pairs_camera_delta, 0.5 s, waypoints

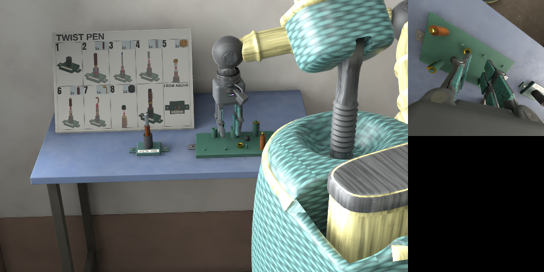R 71 -25 1921, 3 86 52, -97 14 -18, 31. Camera 1049, -3 -85 -52

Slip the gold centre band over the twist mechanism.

position x=+22 y=+3 z=-6 rotation rx=-0.9 ry=-29.6 rz=-18.3 grip=-4
